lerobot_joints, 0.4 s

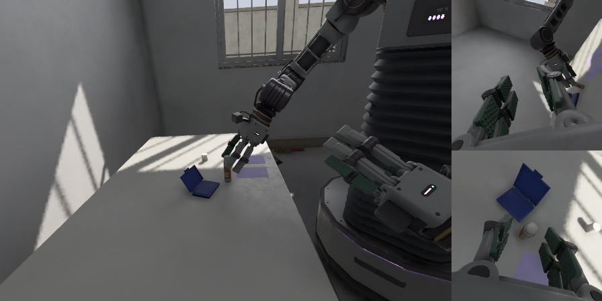R joints -2 43 -18 113 7 -79 66, 532 -403 74, 45 -36 -82, -59 -80 2, 58. L joints 34 3 -30 48 128 -86 -159, 580 -85 207, -19 -93 31, -62 -13 -77, 46. Torso joints 126. Camera 947 17 358, -63 -67 -39, -72 70 -5
{"right_j1.pos": -2.1, "right_j2.pos": 43.2, "right_j3.pos": -17.6, "right_j4.pos": 112.7, "right_j5.pos": 7.4, "right_j6.pos": -79.2, "right_j7.pos": 66.3, "right_grip.pos": 52, "left_j1.pos": 33.8, "left_j2.pos": 2.6, "left_j3.pos": -30.3, "left_j4.pos": 48.1, "left_j5.pos": 128.1, "left_j6.pos": -85.5, "left_j7.pos": -158.9, "left_grip.pos": 41, "t1.pos": 126.4}

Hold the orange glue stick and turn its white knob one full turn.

{"right_j1.pos": -0.6, "right_j2.pos": 42.6, "right_j3.pos": -19.0, "right_j4.pos": 107.9, "right_j5.pos": 7.1, "right_j6.pos": -75.3, "right_j7.pos": 66.1, "right_grip.pos": 52, "left_j1.pos": 33.8, "left_j2.pos": 2.6, "left_j3.pos": -30.3, "left_j4.pos": 48.1, "left_j5.pos": 128.1, "left_j6.pos": -85.6, "left_j7.pos": -158.9, "left_grip.pos": 41, "t1.pos": 126.4}
